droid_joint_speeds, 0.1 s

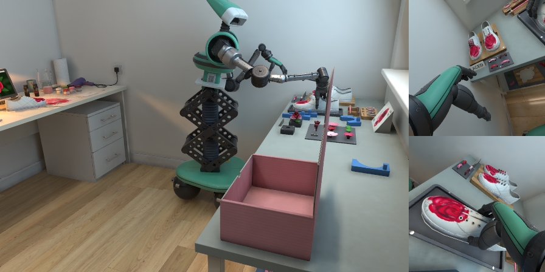R joints 63 35 -36 55 84 -82 -69, 617 -265 35, -2 1 -100, 30 95 0, 52, tips 15 16 124, 21 84 126, 4 82 125, -12 81 121, -28 81 109. L joints 15 -13 -18 140 -22 -110 1, 416 113 138, 0 0 -100, -100 0 0, 96, tips 15 12 123, 21 -106 124, 4 -106 125, -13 -107 122, -28 -104 102. Torso joints 203. Base. Camera 164 -2180 519, -10 94 -34, 99 10 -2

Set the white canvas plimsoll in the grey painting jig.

[0.03, -0.01, 0.00, -0.03, 0.01, -0.04, -0.04, 0.61, 0.000, 0.000, 0.000, 0.000, 0.000, 0.000, 0.000, 0.000, 0.000, 0.000, 0.000, 0.000, 0.000, 0.000, 0.000, 0.00, 0.00, 0.00, 0.00, 0.00, 0.00, 0.00, 0.00, 0.000, 0.000, 0.000, 0.000, 0.000, 0.000, 0.000, 0.000, 0.000, 0.000, 0.000, 0.000, 0.000, 0.000, 0.000, 0.000, 0.000, 0.000, 0.00]
